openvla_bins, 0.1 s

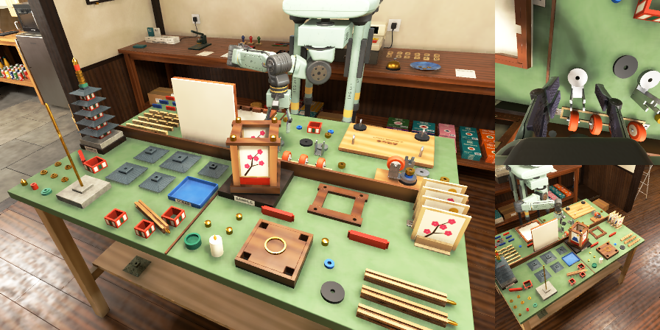R 120 -144 1212, 5 83 56, 97 9 -22, 62. Base. Camera 642, -5 -83 -56

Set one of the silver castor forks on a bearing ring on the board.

129 137 134 128 128 128 119 128 128 128
